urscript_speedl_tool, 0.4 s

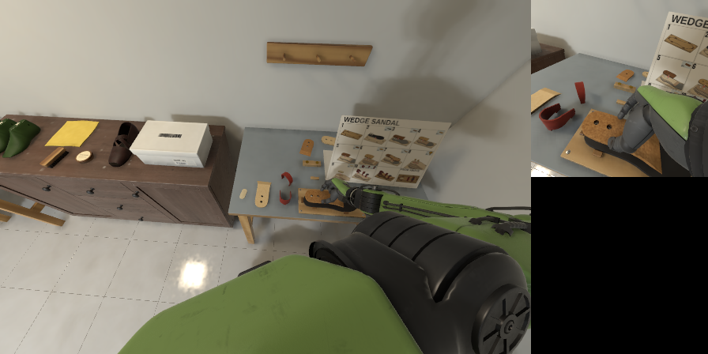R 242 666 328, -40 92 2, 10 2 99, 25, tips 16 20 124, 16 75 125, 6 45 64, -10 42 56. Base. Head -22 58. Camera 739, 0 85 53, 100 0 0

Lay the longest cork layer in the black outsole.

speedl(in_tool([-0.006, 0.000, 0.015, 0.00, 0.00, 0.00]), a=5)
rq_move(230)
set_thumb([0.000, 0.000, 0.000])
set_index([0.000, 0.000, 0.000])
set_middle([0.000, 0.000, 0.000])
set_ring([0.000, 0.000, 0.000])
set_base([0.000, 0.000, 0.000])
set_head([0.00, 0.00])
